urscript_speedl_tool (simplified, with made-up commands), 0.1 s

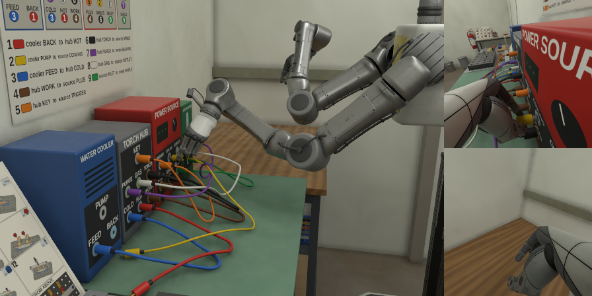R 264 214 1842, -41 91 -12, -21 3 98, 18, tips 15 27 134, 16 75 136, 7 47 80, -11 43 71. L -122 375 1256, -46 89 7, 10 -3 100, 5, tips 16 -35 135, 19 -63 137, 7 -48 68, -12 -47 60. Base. Camera 507, 0 27 96, 100 0 0

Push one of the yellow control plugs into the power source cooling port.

right: speedl(in_tool([0.000, 0.000, 0.000, 0.00, 0.00, 0.00]), a=5)
right: rq_move(212)
right: set_thumb([0.000, 0.000, 0.000])
right: set_index([0.000, 0.000, 0.000])
right: set_middle([0.000, 0.000, 0.000])
right: set_ring([0.000, 0.000, 0.000])
left: speedl(in_tool([0.013, 0.004, 0.007, 0.00, 0.00, 0.00]), a=5)
left: rq_move(255)
left: set_thumb([0.000, 0.000, 0.000])
left: set_index([0.000, 0.000, 0.000])
left: set_middle([0.000, 0.000, 0.000])
left: set_ring([0.000, 0.000, 0.000])
set_base([0.000, 0.000, 0.00])
